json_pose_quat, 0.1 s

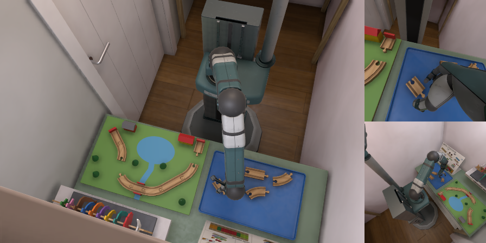R 510 128 857, 27 -40 -87, -83 36 -43, 33, tips 15 14 124, 15 80 125, 6 43 74. Base. Camera 798 168 2308, -34 -20 -92, -30 95 -9
{"arm": {"position": [0.510, 0.128, 0.857], "rotation": [0.012, -0.506, 0.825, -0.251], "gripper": 0.033, "thumb": [0.015, 0.014, 0.124], "index": [0.015, 0.080, 0.125], "middle": [0.006, 0.043, 0.074]}, "base": [0.000, 0.000, 0.000]}

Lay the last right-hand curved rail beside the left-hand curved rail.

{"arm": {"position": [0.497, 0.190, 0.857], "rotation": [0.004, -0.680, 0.711, -0.180], "middle": [0.007, 0.043, 0.074]}}
